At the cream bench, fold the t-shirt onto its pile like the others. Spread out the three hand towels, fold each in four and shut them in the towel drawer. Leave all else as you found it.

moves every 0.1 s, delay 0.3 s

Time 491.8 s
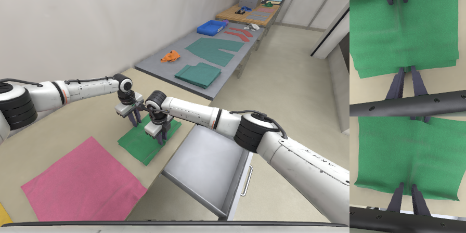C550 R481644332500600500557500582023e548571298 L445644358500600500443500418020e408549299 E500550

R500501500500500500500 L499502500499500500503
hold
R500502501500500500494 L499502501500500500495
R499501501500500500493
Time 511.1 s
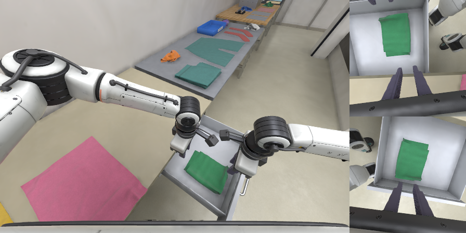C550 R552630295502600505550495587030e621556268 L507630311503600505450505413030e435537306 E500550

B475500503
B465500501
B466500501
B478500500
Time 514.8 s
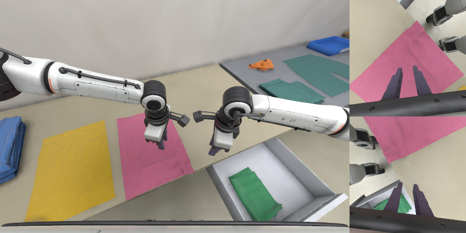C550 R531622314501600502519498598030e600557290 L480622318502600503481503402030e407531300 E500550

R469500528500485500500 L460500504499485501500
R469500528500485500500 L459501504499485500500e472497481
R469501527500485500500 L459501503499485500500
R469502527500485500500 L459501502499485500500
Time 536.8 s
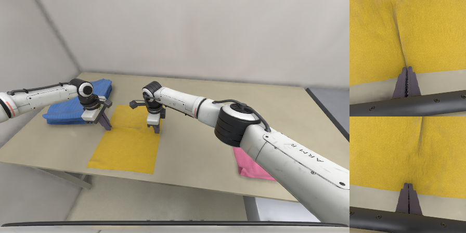C550 R473644346495600501506500600001e533562298 L409644351500600500493500400002e385549285 E500550

R501492499500500500521
R501493501
R501496501499501499534
R501498501
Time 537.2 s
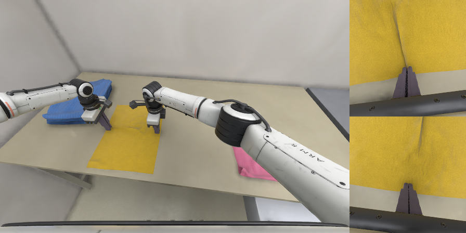C550 R474643345495600501506500600000e534562298 L409644351500600501493501400002e385549285 E500550

R500499501500500500507
R500501501
R500503501
R500508501
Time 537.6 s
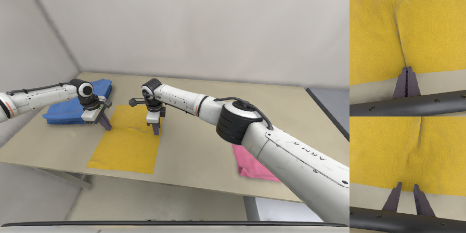C550 R474641346496600500507500600040e534561298 L409644351500600501493501400002e385549285 E500550

R500511500
R500507500
R500503500
hold
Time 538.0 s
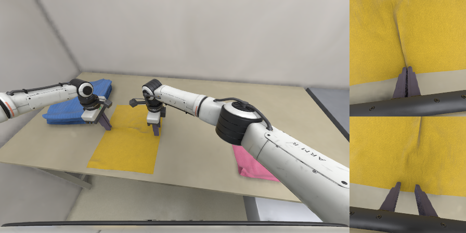C550 R474644346496600500507500600041e533562298 L409644351500600501493501400002e385549285 E500550

hold
R500503500500500500490
R500503499500500500490
R500503498500500500490
hold
R500503499500500500490
R500503499500500500490
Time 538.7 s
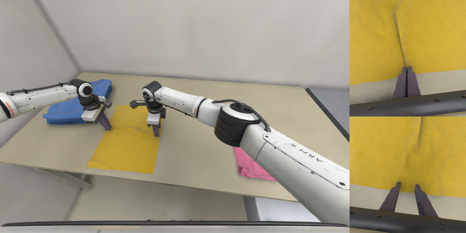C550 R474644346496600500507500600035e533562298 L409644351500600501493501400002e385549285 E500550

R500503498500500500490
R500503499500500500490
R500503499500500500491
R500503499500500500494
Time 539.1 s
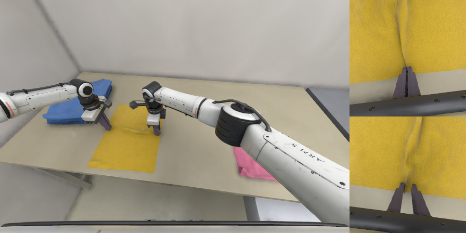C550 R474644345496600500506500600019e534563298 L409644351500600501493501400002e385549285 E500550

R500503499500500501495
hold
hold
R501494500 L499492499
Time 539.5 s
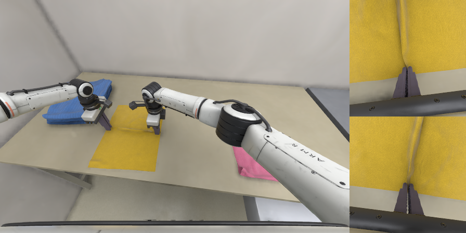C550 R474644344496600501506500600003e534563298 L409644351500600501493501400002e385549285 E500550

R501485500 L499483499
R500478500 L500476500
R500476500501500500500 L501475499
R501475500 L500475500
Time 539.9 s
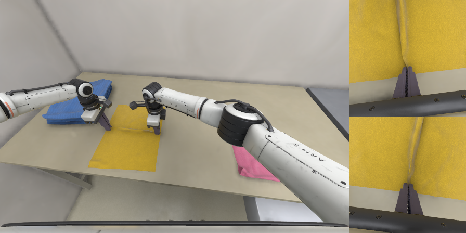C550 R474641344495600501506500600003e536562299 L408641350500600501493501400002e384547283 E500550

R501474500501500500500 L500474500
R502472500502501500500 L501471501501500500500
R502469500502502500500e509489505 L502468500502501500500e494484494
R503466500502502500500e508489504 L503466500503502500500
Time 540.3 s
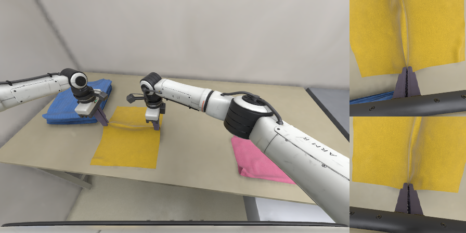C550 R474631344495600502506498600003e540557301 L408631350500600501493501400002e381543282 E500550

R504465500502501500500 L504464500503502499500
R505465500502501500500 L505464501502501499500
R505466499502502500500 L506466501502501500500
R506469500502502499500 L507468502503502500500
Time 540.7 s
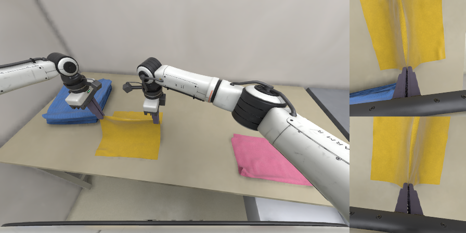C550 R476615344495600506509494599003e545551304 L410614350500600505491505401002e378536279 E500550

R508472501502501499500 L508471501503502500500
R510477500503501499500 L511476502503501500500
R514481500503501499500 L515480503504500499500
R522482502504501498500 L523482504504500499500
